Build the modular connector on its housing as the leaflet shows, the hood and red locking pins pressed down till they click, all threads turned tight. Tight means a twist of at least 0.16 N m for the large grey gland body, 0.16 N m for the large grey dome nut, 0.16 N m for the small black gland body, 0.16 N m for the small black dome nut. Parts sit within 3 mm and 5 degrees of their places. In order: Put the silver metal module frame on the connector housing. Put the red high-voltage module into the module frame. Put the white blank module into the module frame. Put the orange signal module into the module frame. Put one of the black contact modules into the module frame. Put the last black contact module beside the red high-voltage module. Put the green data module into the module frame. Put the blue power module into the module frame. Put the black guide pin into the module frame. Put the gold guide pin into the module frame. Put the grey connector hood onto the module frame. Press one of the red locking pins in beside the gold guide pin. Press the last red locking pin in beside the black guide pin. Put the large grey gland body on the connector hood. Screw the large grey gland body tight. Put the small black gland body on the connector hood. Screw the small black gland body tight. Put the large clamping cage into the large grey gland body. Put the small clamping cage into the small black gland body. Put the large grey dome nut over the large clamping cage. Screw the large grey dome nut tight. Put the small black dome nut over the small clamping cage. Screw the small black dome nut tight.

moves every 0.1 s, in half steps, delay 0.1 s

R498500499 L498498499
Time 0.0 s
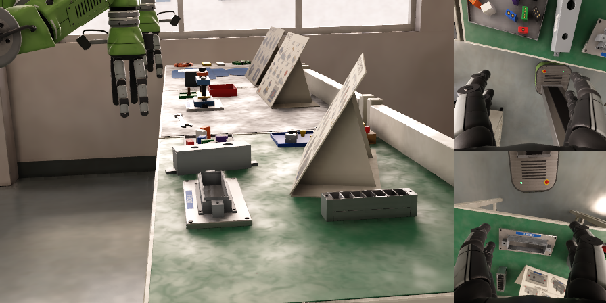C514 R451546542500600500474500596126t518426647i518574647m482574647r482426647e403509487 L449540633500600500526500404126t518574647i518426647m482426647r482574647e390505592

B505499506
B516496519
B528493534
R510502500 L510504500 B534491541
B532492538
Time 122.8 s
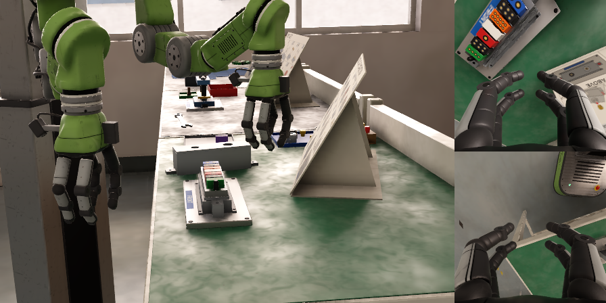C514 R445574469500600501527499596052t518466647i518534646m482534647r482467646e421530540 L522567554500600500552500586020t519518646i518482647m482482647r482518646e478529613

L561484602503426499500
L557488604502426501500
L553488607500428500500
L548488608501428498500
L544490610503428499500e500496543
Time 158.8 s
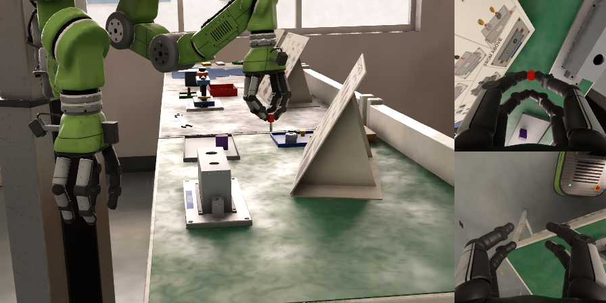C514 R445574469500600501527499596052t518466647i518534646m482534647r482467646e421529540 L515562581503600492407500463008t519513646i518489646m482494646r482504646e461531638

L380524488499530502500i502524488
L395532498496532502500i502524488
L417540504496530502500i502524488
Re500498500 L451542505499520502500i502524488e486534524
L482538502501510503500t499484493i502524488
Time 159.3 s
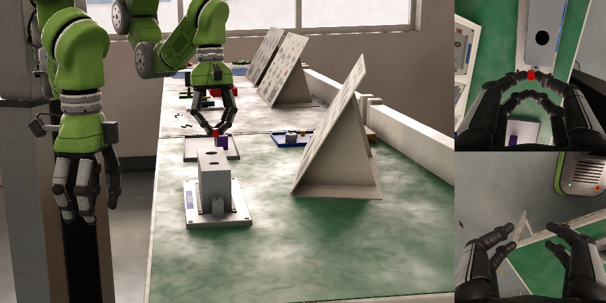C514 R445574469500600501527499596052t518466647i518534646m482534647r482467646e421529540 L488570579502599489401501488008t519513646i518489646m482494646r482504646e452538648

L497526501i502524488
L499516502i502524488
Li502524488
Li502524488
Li502524488
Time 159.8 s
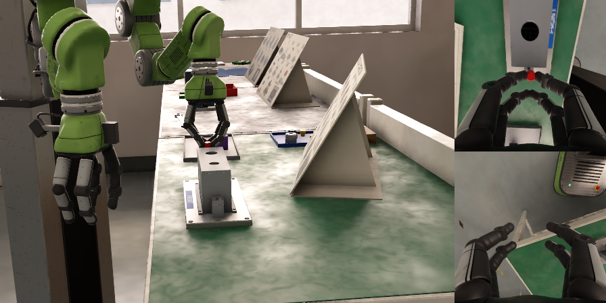C514 R445574469500600501527499596052t518466647i518534646m482534647r482467646e421529540 L487575579500599490400499491008t518513646i518489646m482494646r482504646e452540649

Li502524488
Li502524488
Li502524489
Li502524489
Li502524488
L501500503i502524488
Li502524488
L499500504i502524488
Li502524488
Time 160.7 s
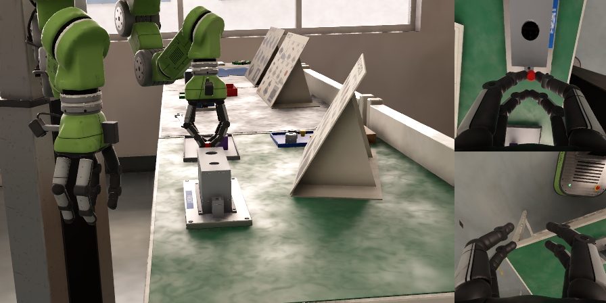C514 R445574469500600501527499596052t518466647i518534646m482534647r482467646e421529540 L487575579500599490400499491008t518513646i518489646m482494646r482504646e452540649

Li502524488
Li502524488
Li502524488
Li502524488
Li502524488
Li502524488
Li502524488
Li502524488
Li502524488
L502502501i502524488
L503506499500502500500i502524488
L504508501499502502500i501524488
L503510502i501524488
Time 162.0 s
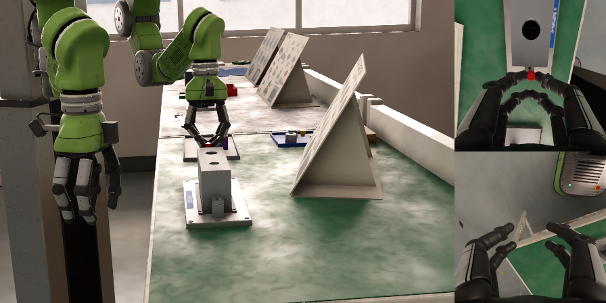C514 R445574469500600501527499596052t518466647i518534646m482534647r482467646e421529540 L487576579500599490400499491008t518513646i518489646m482494646r482504646e452541649

L502510501i501524488
L500510500498500499500i501524488
L499510502i501524488
L499510502i501524488
L499510502i501524488
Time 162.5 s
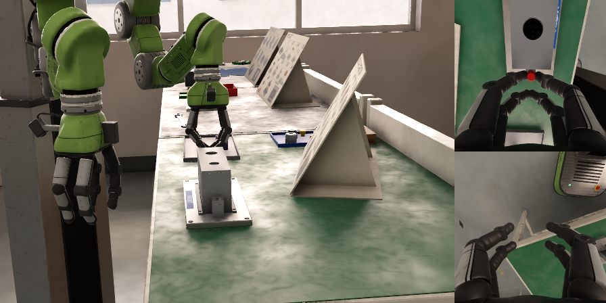C514 R445574469500600501527499596052t518466647i518534646m482534647r482467646e421529540 L488579579500599489400499491008t518513646i518489646m482494646r482504646e452542649

L499510502i501524488
L499510502
L499510502
L501510503
L501510503
